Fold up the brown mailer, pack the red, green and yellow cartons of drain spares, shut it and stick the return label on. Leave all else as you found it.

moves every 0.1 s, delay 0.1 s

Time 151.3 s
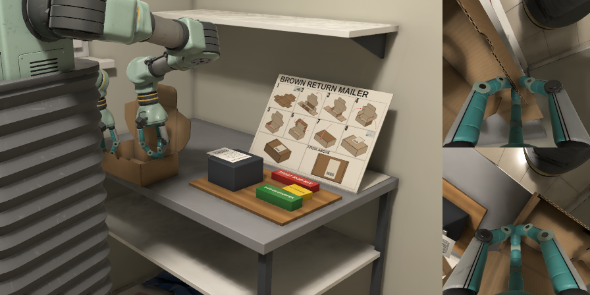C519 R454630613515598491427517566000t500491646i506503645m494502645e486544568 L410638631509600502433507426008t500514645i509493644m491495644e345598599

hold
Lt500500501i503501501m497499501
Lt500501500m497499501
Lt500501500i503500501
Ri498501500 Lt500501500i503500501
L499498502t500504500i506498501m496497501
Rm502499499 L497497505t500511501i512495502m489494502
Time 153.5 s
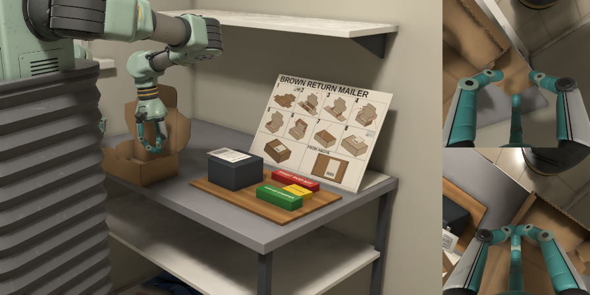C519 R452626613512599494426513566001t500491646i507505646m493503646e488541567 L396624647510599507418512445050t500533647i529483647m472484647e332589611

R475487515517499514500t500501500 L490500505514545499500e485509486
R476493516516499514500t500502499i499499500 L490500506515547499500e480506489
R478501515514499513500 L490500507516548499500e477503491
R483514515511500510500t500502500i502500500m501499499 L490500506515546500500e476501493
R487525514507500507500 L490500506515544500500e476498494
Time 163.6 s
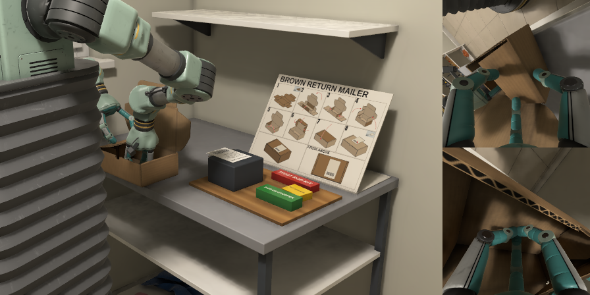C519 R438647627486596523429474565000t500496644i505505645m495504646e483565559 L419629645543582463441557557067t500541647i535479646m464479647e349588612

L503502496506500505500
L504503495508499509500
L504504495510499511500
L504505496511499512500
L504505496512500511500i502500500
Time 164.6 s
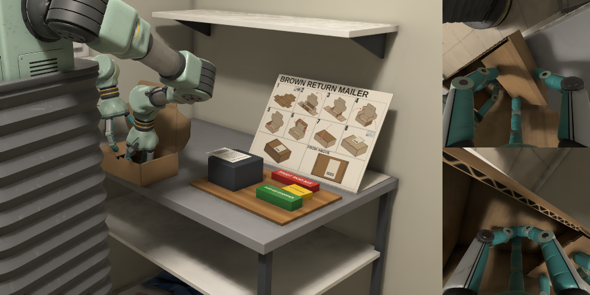C519 R438647627486596523429474565000t500496644i505505645m495504646e483565559 L421633643519597487429523567068t500542646i537479647m464479647e353588611

L503507497512500511500
L502507497510500510500t500498500
L501506498508500509500t500499500i499501500m502501499
L501504498506500506500t500496500i494503499m506504499
Lt500493499i491505498m509506498
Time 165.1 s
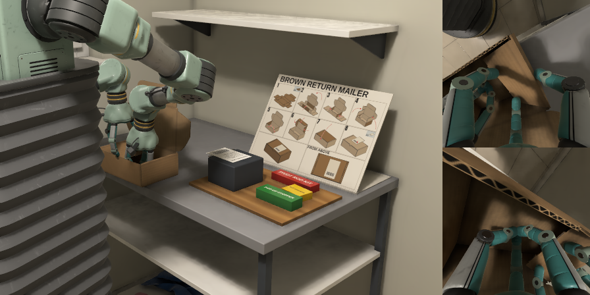C519 R438647627486596523429474565000t500496644i505505645m495504646e483565559 L422636643504600501427502569067t500542646i537479646m465480646e358589609

Lm507504498
Lt500494499i494504499m504502499
Lt500496500i499502501m499499501
Lt500497500i501501501m497498501
L500502500500500500500t500492499i495504499m504502499
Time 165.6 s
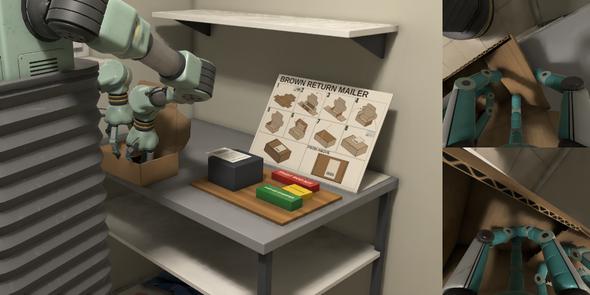C519 R438647627486596523429474565000t500496644i505505645m495504646e483565559 L422636643502600503427499569058t500542646i531481646m472484645e359589608

L499506500501500501500t500483496i484510494m515509494
L498510501502500502500t500474492i474516488m525514488
L498513501502500502500m520512490
L499514499501500502500t500474492i482512492m516509493
L500513498t500477493m508505498
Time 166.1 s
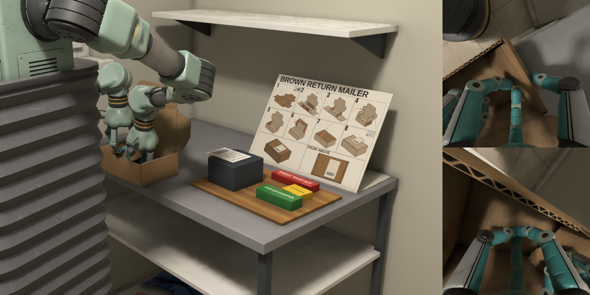C519 R438647627486596523429474565000t500495644i505505645m495504646e483565559 L420639644499600506427495568018t500531644i508493636m493495636e359589608

L501511497t500477493i494505499m506504499
L502509496497500501500i494504498
L501511497496500502500t500481493m505504498
L500511498495500503500
L499512499494500503500
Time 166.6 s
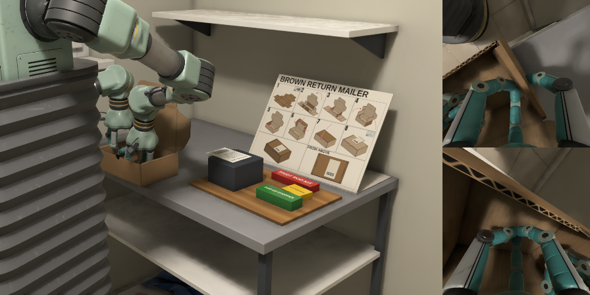C519 R438647627486596523429474565000t500496644i505505645m495504646e483565559 L419640645496600506427493568012t500526644i506495638m495495636e361589608

L498513500494500503500
L497513500494500502500
L497513500495500502500
L496512500
L496512500
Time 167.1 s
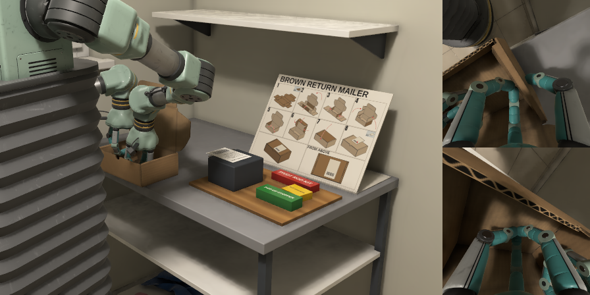C519 R438647627486596524429474565000t500496644i505505645m495504646e483565559 L419641646492600500427494568013t500525643i507492638m496493637e364586610

L496511500
hold
L496510499
hold
hold
L496509499
hold
hold
L496508499
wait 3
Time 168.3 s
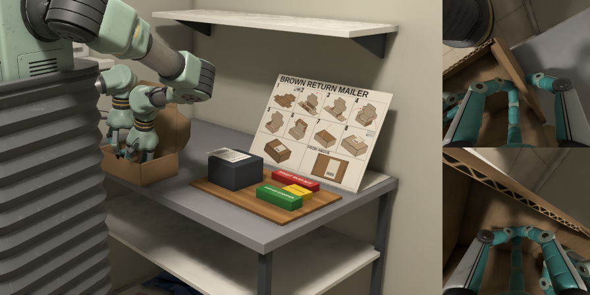C519 R438647627486596524429474565000t500496644i505505645m495504646e483565559 L419641646492600500427494568014t500524644i507491639m496492637e364586610

hold
hold
L496507499
hold
L496506499
hold
hold
hold
hold
L497505499
hold
hold
hold
hold
L497504499
hold
hold
Li493509495m505509496
hold
hold
L497504499
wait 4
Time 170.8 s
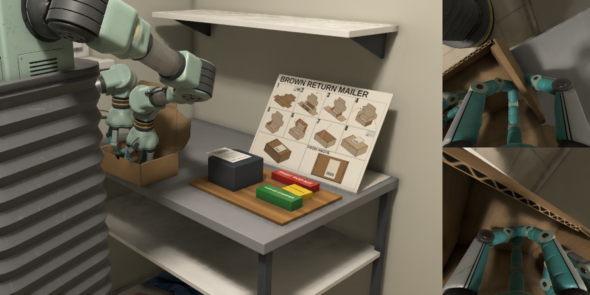C519 R438647627486596523429474565000t500496644i505505645m495504646e483565559 L419641646492600499427494568014t500523644i507491639m496491638e364586610

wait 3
Lt500486494i494507495m504509497
L497503499t500494498i502502501m495503502
L498502499t500503502i513496506m484497507
L498501499t500507503i518493507m479494508
L499501498500500500500t500508503i519493506m478492508
L499500498501500499500t500506502i511497503m482495505
L500501497502500498500t500502501m487498503
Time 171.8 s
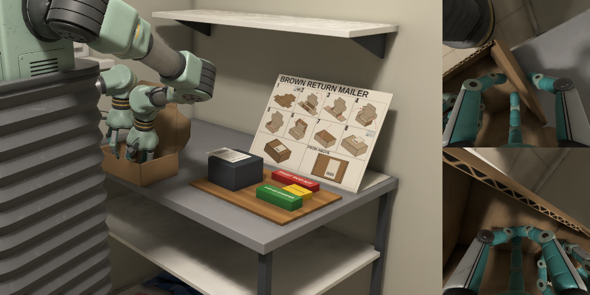C519 R438647627486596523429474565000t500496644i505505645m495504646e483565559 L419641646492600499427495569042t500530647i524484646m476483646e364586610

L501502497503500497500i501501500m491500501
L502503497504500497500t500499499m495501500
L501503497504500497500m499501499
L501502497m506502499
Lt500498500i499501500m505500499
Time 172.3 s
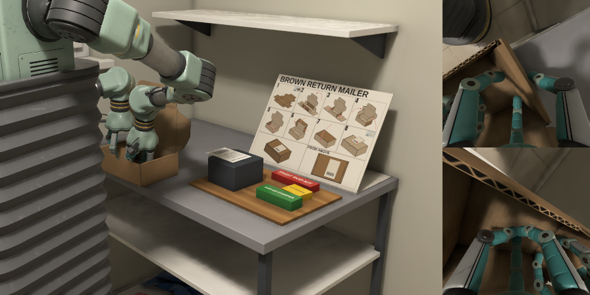C519 R438647627486596523429474565000t500496644i505505645m495504646e483565559 L420642645495600504427494568050t500531647i526484647m466483648e361588609

Lt500494499i494504498m509503498
Lt500490497i489507496m511505496
Lt500489496i488508495m511506495
Lt500492498i494505498m505503498
Lt500495499i501501500m498499501
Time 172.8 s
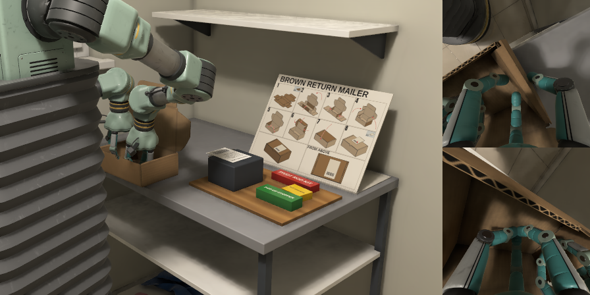C519 R438647627486596523429474565000t500496644i505505645m495504646e483565559 L419643645496600504427494568033t500529646i518489644m480489643e360589608

Lt500497499i504499501m495497502
Lt500498499i505499502m495497502
L500500499499500500500t500491497i496504498m505503498
L499502501498500501500t500482493i485510492m516509492
L498502502497500502500t500476489i477514486m523513487
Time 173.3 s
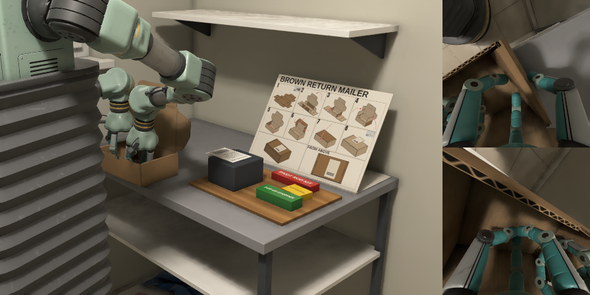C519 R438647627486596523429474565000t500496644i505505645m495504646e483565559 L419643645496600504427494568034t500529646i519488644m479488644e361589608

L499502502496500503500t500479490i482512488m517510490
L498502502496500503500t500477490i486512491m513510493
L498502502497500503500i491511494
L497502502m508510496
hold
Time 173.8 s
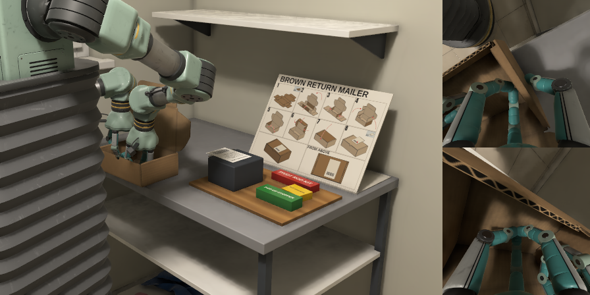C519 R438647627486596523429474565000t500496644i505505645m495504646e483565559 L419643646492600499427495568016t500524645i505490639m493490639e363587610

hold
hold
hold
L498502501
hold
hold
L498501501
hold
hold
L498500501
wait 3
L498499501
hold
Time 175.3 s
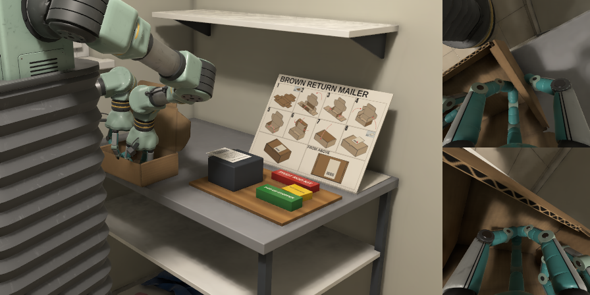C519 R438647627486596523429474565000t500496644i505505645m495504646e483565559 L419643646492600498427495568016t500523645i505490640m493489639e363586610

hold
hold
hold
L498498501
hold
hold
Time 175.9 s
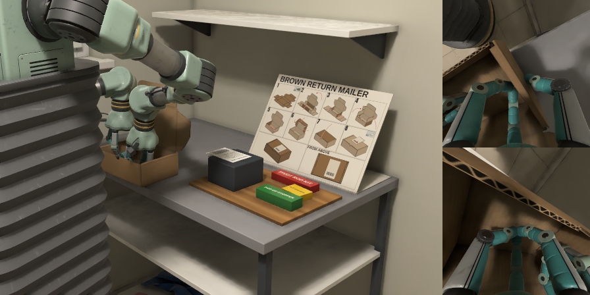C519 R438647627486596523429474565000t500496644i505505645m495504646e483565559 L418643646492600498427495568016t500523645i505490640m493489640e363586610

hold
Lt500477490i489514491m510512493
L499498500
hold
hold
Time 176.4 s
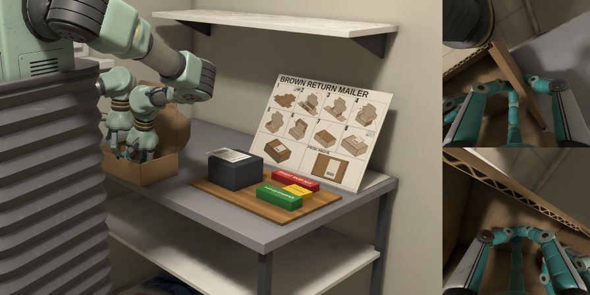C519 R438647627486596523429474565000t500496644i505505645m495504646e483565559 L418643646492600499427495568013t500521646i505490640m493490640e363586610

L500498499
hold
hold
L501497498t500478488i486512490m513510491
L501496498t500478489
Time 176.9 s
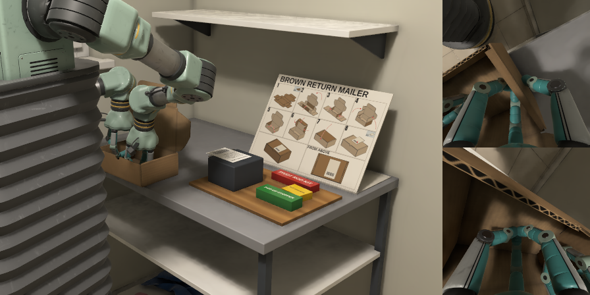C519 R438647627486596523429474565000t500496644i505505645m495504646e483565559 L418643647491600499427494568007t500518645i505495639m493494639e363586610

hold
Lt500479489
Lm514508491
Li486510489
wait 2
R505505503 L509497502
R511504508 L515498508
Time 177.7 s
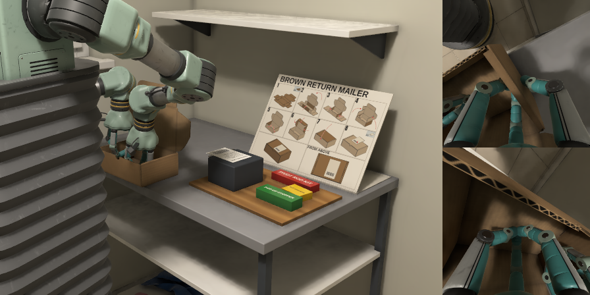C519 R438647627486596523429474565000t500496644i505505645m495504646e483565559 L417643647491600499427494568004t500516645i504496640m493496640e363586610

R518503513500501500500 L521500512500501500500
R520501516 L523501514
R521500516 L522501514500501500500
R519500514 L519502513
R513499509 L513502508
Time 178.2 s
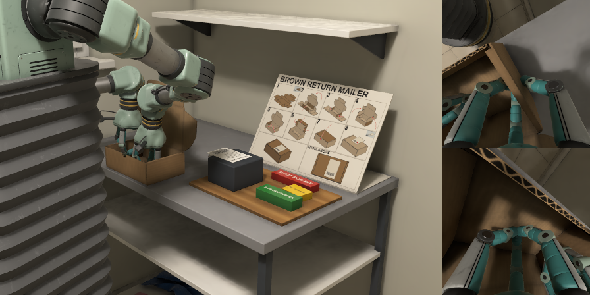C519 R444647632486596523429474566000t500495644i505505645m495504646e482564560 L424643652491600499428494569004t500516645i504496640m494496640e372580613

hold
hold
R500500500
hold
hold
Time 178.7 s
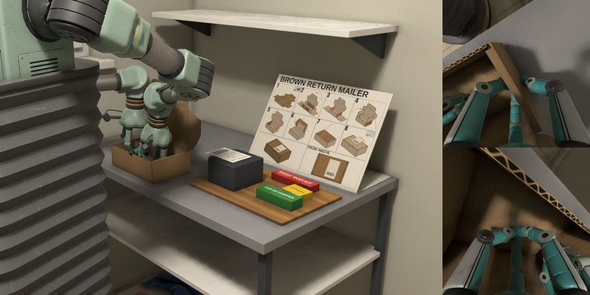C519 R447647634486596523430474566000t500495644i505505645m495504646e482563561 L428643655491600499428494569004t500516645i505496641m494495640e376576614

R500498500
R500492500t500515490i480487483m524485480
R501484500t500505497i491493493m511493491
R500476500502501499500t500493501i504501500m497501499
R499472498504501499500t500490503i508503502m492504501
R496469495508501497500t500492502m493504501
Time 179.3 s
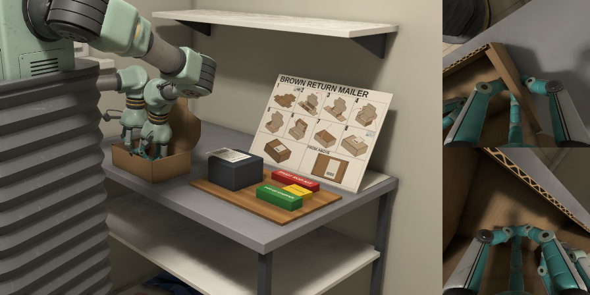C519 R447643634486596524430474566000t500493645i506505645m494503646e484561561 L428643655491600499428494569004t500515645i505496641m494495640e376576614

R492467493513501496500
R485466492518502495500t500498500
R478467494521503495500
R469473501522504497500
R463481507521504499500e489519498
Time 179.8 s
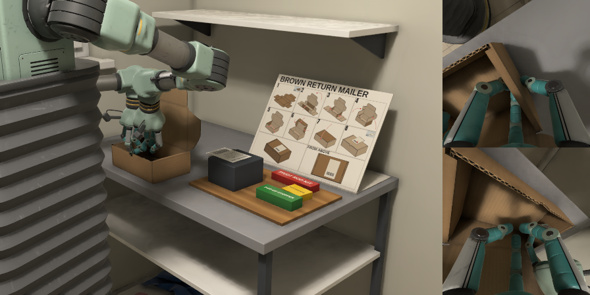C519 R444630633492590542429465562014t500485646i513507647m487507647e492558556 L428643655491600499428494569004t500515645i505496641m494495640e376576614

R457488513520504501500e478526502
R456492515520504501500e472530504
R456494515519504501500
R460496514517504501500
R466496512514503501500m500504501
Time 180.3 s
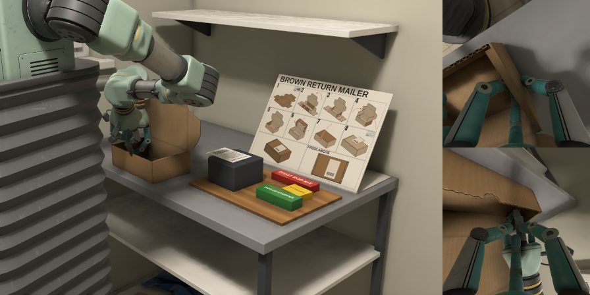C519 R427624638496574567433449553014t500484646i513507647m486503646e484568556 L428643655491600499428494569004t500515645i505495641m494495640e376576614

R474496511511502501500m497506502
R485498506m498505502
Rm500502500
L499501497500500500500
hold
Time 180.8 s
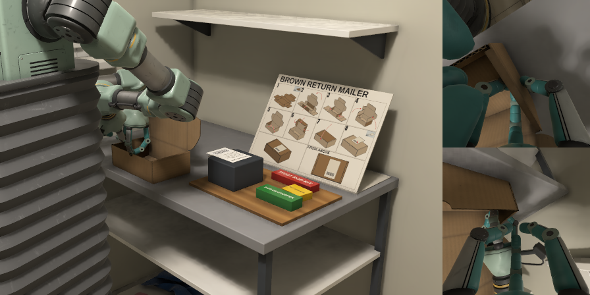C519 R417623642497564577435440548015t500484646i513507647m486508647e475576556 L428643655491600499428494569004t500515645i505495641m494495640e376576614

hold
R500499499
R500500501500501500500t500505500i495498500m504497500
R499503503500503500500
R498506505500504500500t500505500i495497500
R497508506500504500500t500505500i495497500m504497500
R497508505t500505500i495497500m504498500
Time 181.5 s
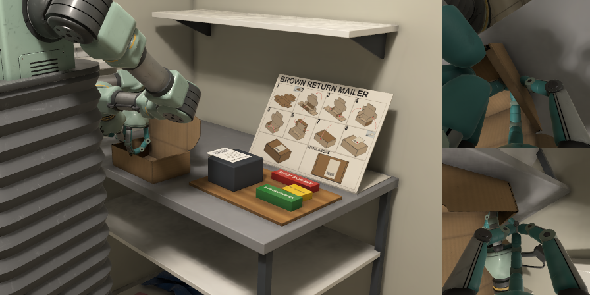C519 R417624643499564577437440549006t500489647i509506647m490506646e473577557 L428643655491600499428494569004t500515645i505495641m494495640e376576614

R498509504500502500500t500505500i495497500m504498500
R499509502t500503500i498499499
R499508501t500505498i493496496m506497497
R499507500i493495496m506496497
R500506499t500505497
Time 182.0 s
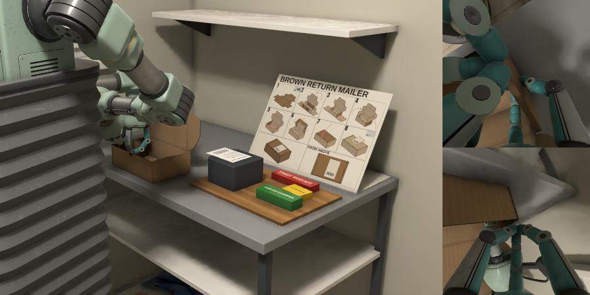C519 R416628645502564577438440551000t500493648i506504648m493504647e469579557 L428643655491600499428494569004t500515645i505495641m494495640e376577614

R500506498e499499501
R500508498500500500500t500512494i483490489m516491490e499499501
R500508498t500519488i474484479m525485480
Rt500521485i470481473m529482474
Rt500519486m528482475
